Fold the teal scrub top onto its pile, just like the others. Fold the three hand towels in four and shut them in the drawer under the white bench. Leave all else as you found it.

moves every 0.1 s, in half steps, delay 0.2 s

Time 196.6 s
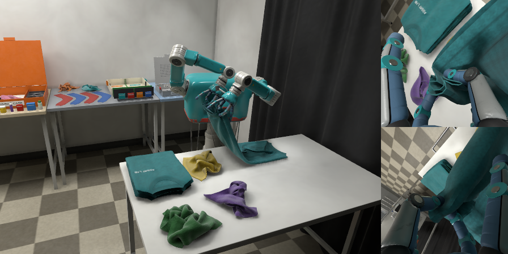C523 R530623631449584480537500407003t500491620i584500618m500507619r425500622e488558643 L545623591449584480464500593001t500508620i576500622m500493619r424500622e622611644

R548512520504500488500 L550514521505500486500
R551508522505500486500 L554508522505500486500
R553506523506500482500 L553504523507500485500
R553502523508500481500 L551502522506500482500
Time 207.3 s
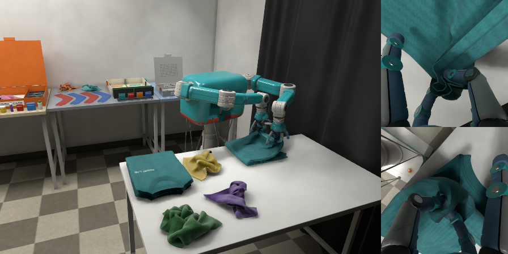C523 R622677666512599505537500407002t500491620i584500618m500507619r425500622e555613625 L637677626512599505463500593001t500508620i576500622m500493619r424500622e661617689

R511540507498500504500 L513538506498500505500
R510530506498500504500 L507530505498500504500
R505522504499500503500 L505522504498500504500
R501512502499500503500 L502512503
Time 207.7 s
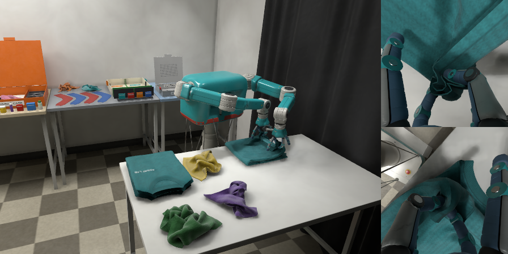C523 R625686667509600503537500407002t500491620i584500618m500507619r425500622e558619630 L640686627509599504463500593001t500508620i576500622m500493619r424500622e663623691

hold
R499498503 L498498501
hold
hold
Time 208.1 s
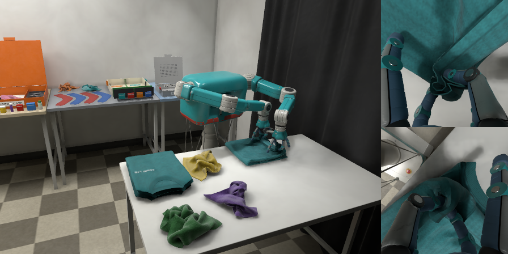C523 R625688667508600503537500407002t500491620i584500618m500507619r425500622e559620631 L641688627508600503463500593001t500508620i576500622m500493619r424500622e664624692

hold
hold
hold
hold
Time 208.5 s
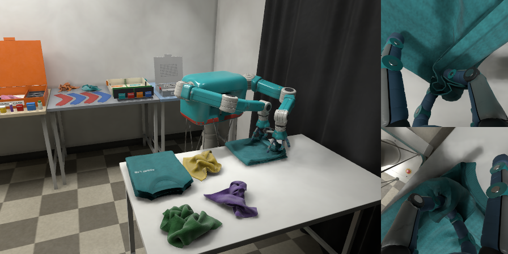C523 R625688667508600503537500407002t500491620i584500618m500507619r425500622e559620631 L641688627508600503463500593001t500508620i576500622m500493619r424500622e664624692

hold
hold
hold
hold
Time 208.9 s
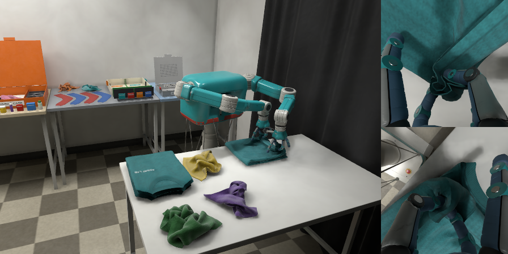C523 R625688667508600503537500407002t500491620i584500618m500507619r425500622e559620631 L641688627508600503463500593001t500508620i576500622m500493619r424500622e664624692

hold
hold
hold
hold
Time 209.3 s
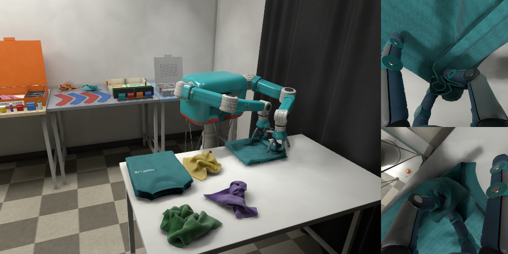C523 R625688667508600503537500407002t500491620i584500618m500507619r425500622e559620631 L641688627508600503463500593001t500508620i576500622m500493619r424500622e664624692

Rt500513491i501500499m500480485r498500499 Lt500486490i502500499m500521485r499500499
Rt500498499i505500496m500498497r490500495 Lt500502498i510500495m500502497r491500495
Rt500479503i507500495m500521504r485500491 Lt500521502i514500492m500479503r485500491
Rt500477503i509500493m500529504r486500491 Lt500526503i517500488m500470504r485500491
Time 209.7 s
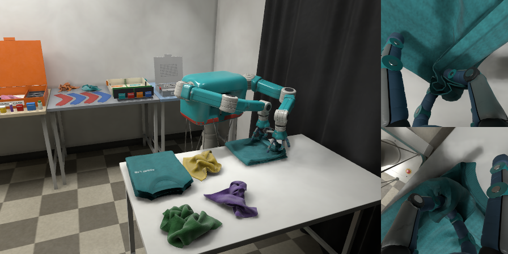C523 R625688667508600503537500407006t500489620i586500617m500508619r420500620e559620631 L641688627508600503463500593003t500510620i581500620m500493619r420500620e664624692

Rt500474502i509500493m500532503r490500493 Lt500527502i512500491m500469504r489500492
Rt500486500m500518501r491500493 Lt500514501i508500493m500482502r492500493
Rt500494500m500507500 Lt500505500
Li502500498m500498500r496500497
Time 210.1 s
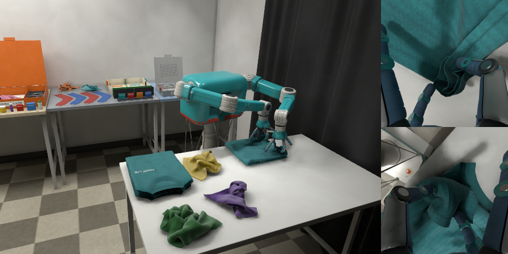C523 R625688667508600503537500407061t500463623i596500609m500537623r406500611e559620631 L641688627508600503463500593060t500537623i594500610m500464623r407500611e664624692

Rm500499500 Lr499500499
L501496502r499500500
hold
R498496501
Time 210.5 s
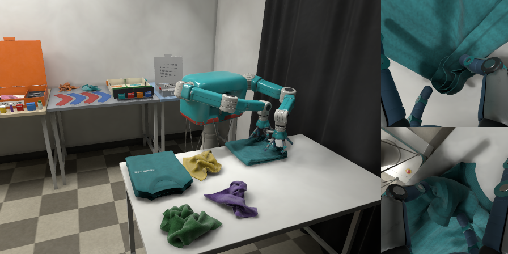C523 R625688667508600503537500407061t500463623i596500609m500537623r404500609e559620631 L641688627508600503463500593060t500537623i596500608m500463623r404500608e664624692

hold
hold
hold
L499496503
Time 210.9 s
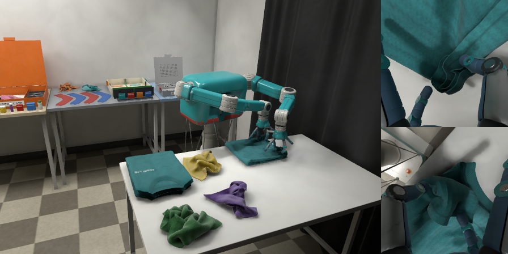C523 R625688667508600503537500407061t500463623i596500609m500537623r404500609e559620631 L641688627508600503463500593060t500537623i596500608m500463623r404500608e664624692

R500496500
L500494500
R499496503
R499496503
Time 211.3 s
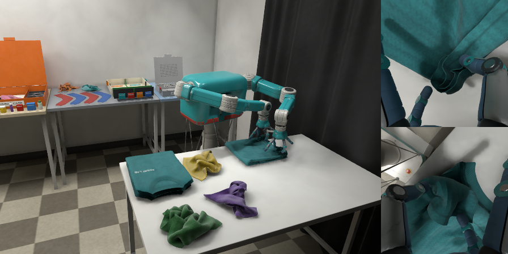C523 R625687667508600503537500407061t500463623i596500609m500537623r404500609e559620631 L641688627508600503463500593060t500537623i596500608m500463623r404500608e664624692

R499490503 L499492503499500503500
R498482501 L502482503498500504500
R496470500 L505468504497500506500
R492456498 L504456502495500512500
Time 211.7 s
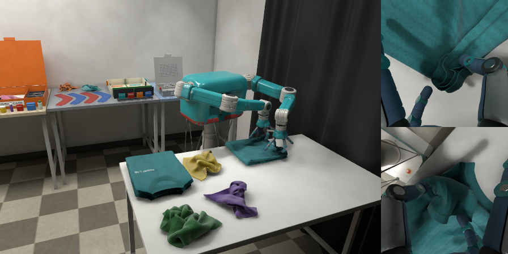C523 R625686667508600503537500407061t500463623i596500609m500537623r404500609e559619631 L641686627507600503463500593060t500537623i596500608m500463623r404500608e665623693

R483448494499500503500 L497448499495500512500
R469446490498500505500 L482446496
R455452486497500506500 L469450490
R446458482497500506500 L460456486
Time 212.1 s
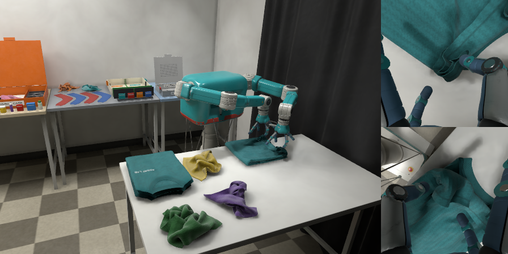C523 R621676666506600503537500407061t500463623i596500609m500537623r404500609e557613627 L640676627500600500463500593060t500537623i596500608m500463623r404500608e667619694

R441468481498500508500 L457468485
R437480478498500508500e465476462 L454480484
R434488480498502505500 L454488484
R433494478 L458492482
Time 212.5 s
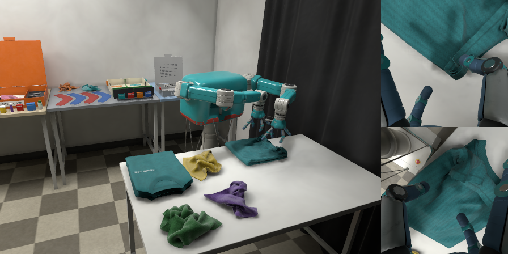C523 R607669661501600500537500407061t500463623i596500609m500537623r404500609e550608619 L630670623500600500463500593060t500537623i596500608m500463623r404500608e662616689

R436498481 L463496484
R443498484 L471498484
R454498487 L477498488
R465498490 L483496491
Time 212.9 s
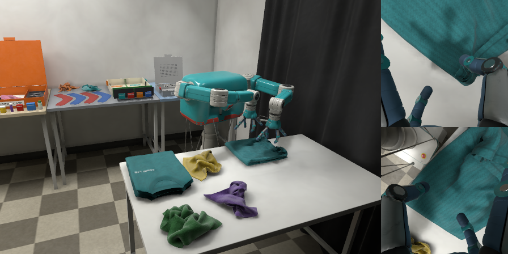C523 R595669657501600500536500407061t500463623i596500609m500537623r404500609e541606611 L624669620500600500463500593060t500537623i596500608m500463623r404500608e656616684

R479498496 L488496495
R491498500
L499498503
hold
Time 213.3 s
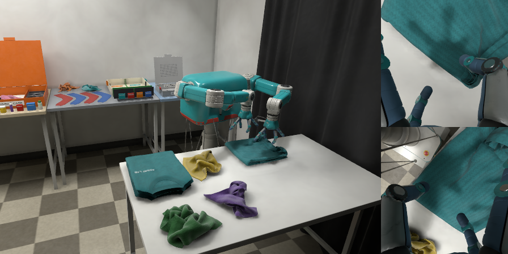C523 R590669655501600500536500407061t500463623i596500609m500537623r404500609e537606608 L621669618500600500463500593060t500537623i596500608m500463623r404500608e654616683

hold
B499500497
B498500487
B496500472
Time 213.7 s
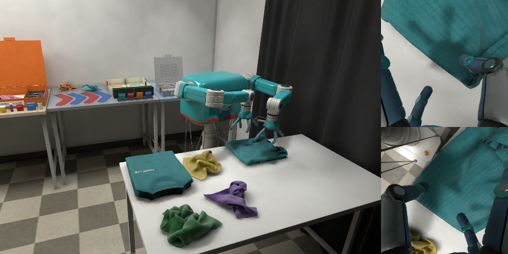C523 R590669656500600500536500407061t500463623i596500609m500537623r404500609e537606608 L621669618500600500463500593060t500537623i596500608m500463623r404500608e654616683

R497496502 L496496500 B493500457
R496496500 B491498446
B490497436
B489495428
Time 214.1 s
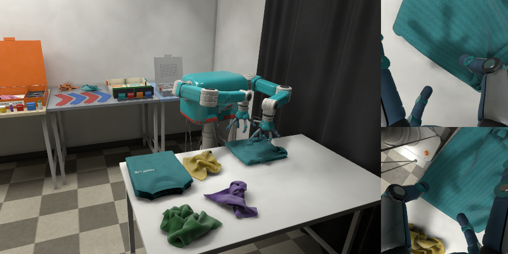C523 R583669654500600500526500403061t500463623i596500609m500537623r404500609e525606613 L610669614500600500474500596060t500537623i596500608m500463623r404500608e649616675

L499500498 B488493422
L497498500 B488491417
B489489416
R499498499 B490487419
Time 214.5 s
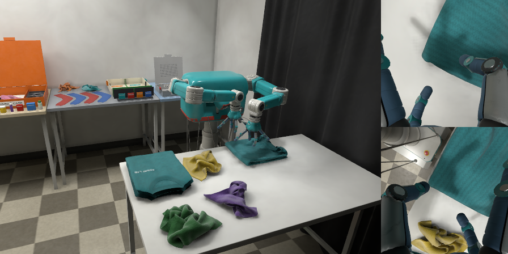C523 R568669653500600500505500400061t500463623i596500609m500537623r404500609e505606623 L585669608500600500495500600060t500537623i596500608m500463623r404500608e638616661

B491484428
B492482439
L502498501 B495480451
B498478463
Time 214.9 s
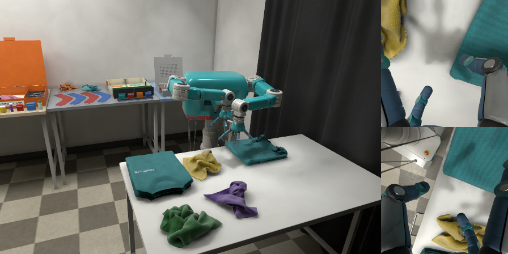C523 R557669654501600500490500401061t500463623i596500609m500537623r404500609e489606635 L568669607500600500510500600060t500537623i596500608m500463623r404500608e627616650

hold
L504498500
hold
hold
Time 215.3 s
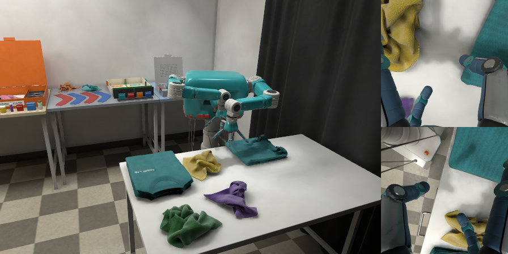C523 R554669654500600500485500401061t500463623i596500609m500537623r404500609e484606640 L562669606500600500515500599060t500537623i596500608m500463623r404500608e622616646

R501498503
R502498501
hold
hold
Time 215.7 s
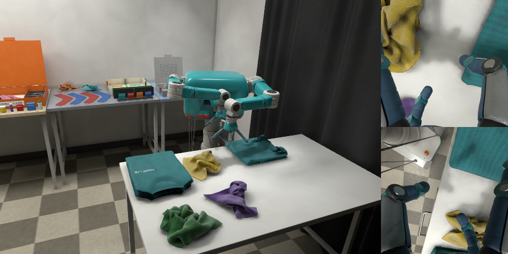C523 R554669654500600500485500401061t500463623i596500609m500537623r404500609e484606640 L562669607500600500515500599060t500537623i596500608m500463623r404500608e622616646

R502498501500504500500t500503500m500497500 L504496498500504500500t500497500m500503500 B500500500
R503498502500510500500t500505500m500495500 L509498493500510500500t500495500m500505500
R507496504500516500500t500505500 L512496495500516500500
R513498501500520500500t500504499m500495499 L523498483500520500500t500494499i499500501m500509498r501500501
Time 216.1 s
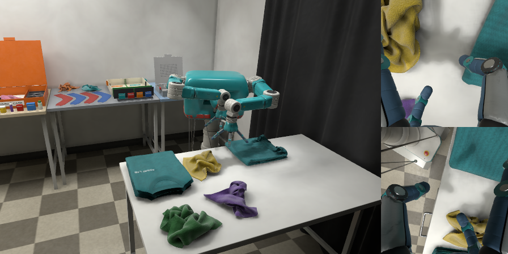C523 R554669655500600500480500402057t500465623i596500609m500535623r404500609e483606642 L561669607500600500520500598056t500535623i596500608m500465623r404500608e622616646

R515502497500524500500t500510497i498500502m500485496r502500502 L531502478500524500500t500499500i501500500m500502500r501500500
R514502504500528500500t500503500i499500500m500496500r500500499 L530500485500528500500r500500499
R513502505500530500500t500498501i500500499m500502501 L525500489500530500500r499500499
R513504501500532500500m500507502 L524504486500530500500
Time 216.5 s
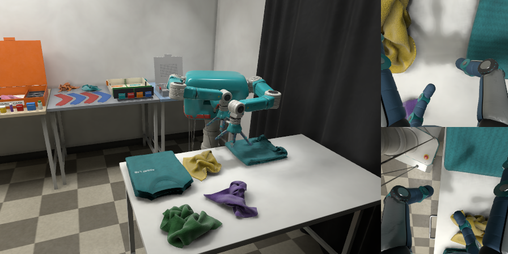C523 R557670655500600500464500407038t500473621i595500610m500525621r405500609e487606641 L568670603500600500536500593048t500531623i597500608m500470623r405500609e625617647

R513506498500532500500i502500498r498500498 L528506484500532500500
R513506501500530500500i502500498r498500498 L528506488500532500500m500499500
R514506504500530500500i502500498r498500498 L525506494497530501500
R515508502500530500500 L526506495497530501500
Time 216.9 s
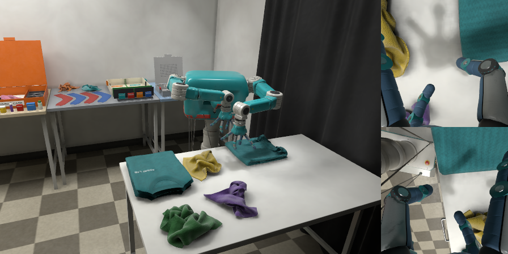C523 R560671654500600500444500417049t500468623i593500612m500531623r407500611e490608641 L574671599500600501556499583049t500532623i597500608m500469623r403500608e628618647

R516510500499530502500i502500498r498500498 L529508494500530500500
R516510500499530502500i504500496r498500498 L529510498500530500500
R515510502498530499500r498500498 L530512501500530500500
R517514503498530499500r498500498 L528514503500530500500
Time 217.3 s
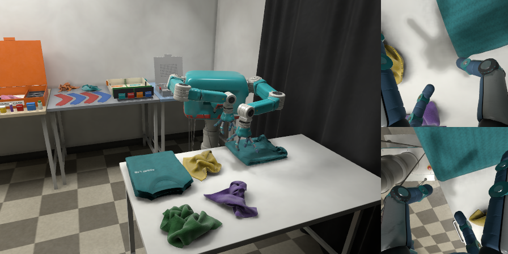C523 R564674654500600500425500434050t500468623i592500613m500531623r409500613e494609641 L581674598500600500575500566050t500532623i597500608m500468623r403500608e633619648

R515522502500530500500 L527522505500530500500
R515530502500530500500 L529530506500530500500
R515536502500526500500e519516504 L528534507500528500500e522512506
R514536504500522500500e514528504 L525534508500524500500
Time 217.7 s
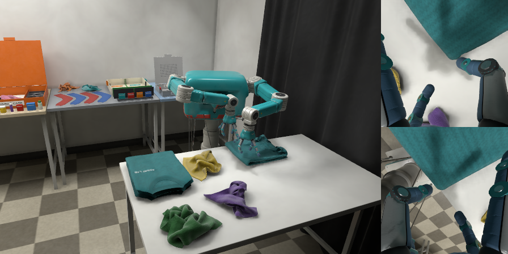C523 R567680654500600500412500453050t500468623i592500612m500531623r410500614e498612642 L587680599500600500588500547050t500532623i597500608m500468623r403500608e638622649

R515526506498514499500e501586505 L518526508500518500500
R510516503498512499500e492634514 L511518504500512500500
R501508498500510500500e494600515 L505508503
Re498540508
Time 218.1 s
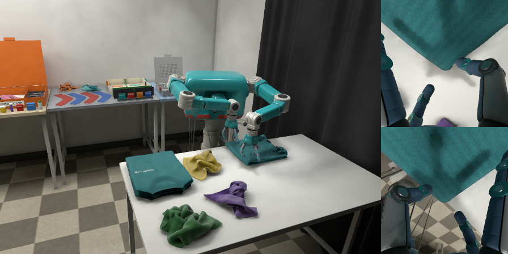C523 R570686654500600500407500463050t500468623i592500612m500532623r410500614e499629644 L591686600500600500593500536050t500532623i597500608m500468623r403500608e641624651

L501496503
R501496503
hold
hold
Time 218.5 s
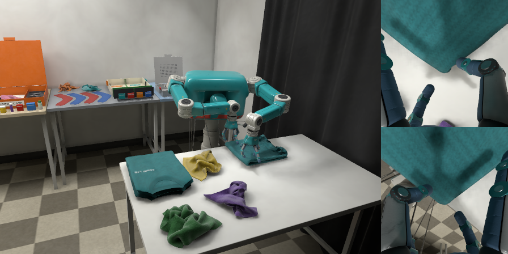C523 R569686654500600500407500464050t500468623i592500612m500532623r410500614e499634645 L591686600500600500593500537050t500532623i597500608m500468623r403500608e642624651

hold
hold
hold
R501506503 L500506504
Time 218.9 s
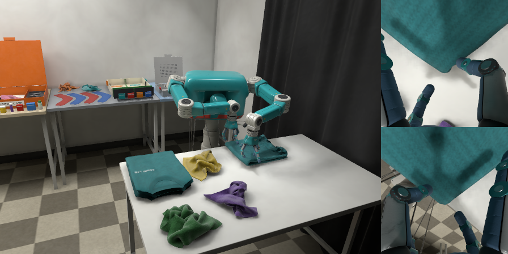C523 R569686654500600500407500464050t500468623i592500612m500532623r410500614e499634645 L591686600500600500593500537050t500532623i597500608m500468623r403500608e642624651

R501516503 L502516508
R500520504 L505520508
R500520504 L506518506
R500522504 L503520506
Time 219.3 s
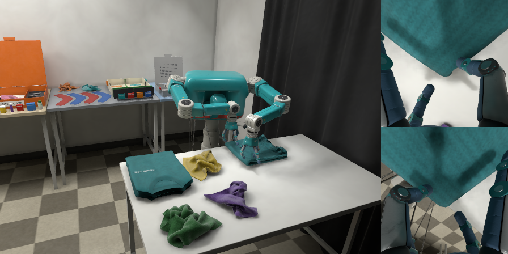C523 R570689654500600500407500464050t500468623i592500612m500532623r410500614e499635645 L591689601500600500593500537050t500532623i597500608m500468623r403500608e642626651

R499522502 L503522506
R499520502 L502520504
R499520502 L501520503
R501520503 L499520502
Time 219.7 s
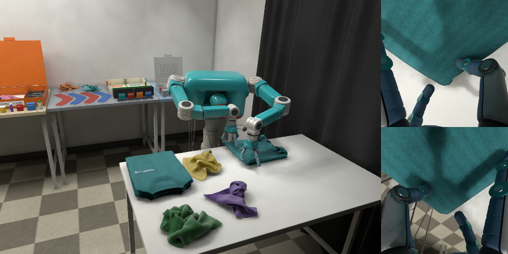C523 R569694655500600500407500464050t500468623i592500612m500532623r410500614e498638646 L592694601500600500593500537050t500532623i597500608m500468623r403500608e643629652

R502520501 L501520503
R500512500 L502512501
R499504502
hold
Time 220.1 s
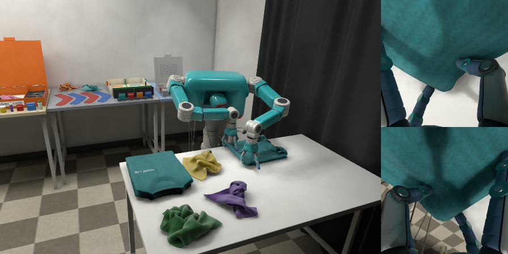C523 R570698655500600500407500464049t500469623i592500612m500532623r410500614e499640647 L592698601500600500593500537049t500531623i597500608m500468623r403500608e642631652

R499502502500500500500
Rt500502500m500498500r494500495 Lt500499501m500503500
Rt500504499i504500497m500493498 Lt500494499i498500502m500511497r502500502
Rt500502500i504500496m500498500r494500495 Lt500486495i495500504m500522492r505500504
